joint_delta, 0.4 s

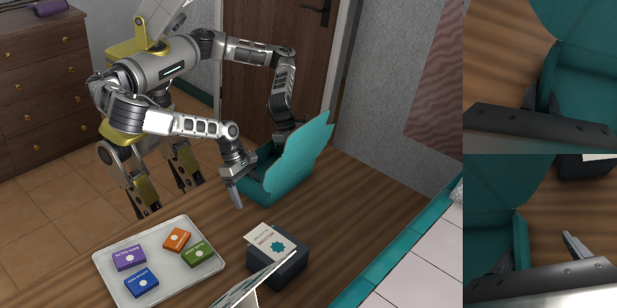R joints 109 28 -123 105 -110 60 -97, 521 -121 38, 48 -5 -88, 1 -100 6, 86. L joints 80 38 -87 101 -122 75 -118, 533 137 20, 45 -2 -89, -8 -100 -1, 15. Torso joints 331. Base. Camera 1043 -920 928, -47 64 -61, 79 61 3

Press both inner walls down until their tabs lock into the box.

R486450498518409549658453 L492507483546386492569499 B500500500
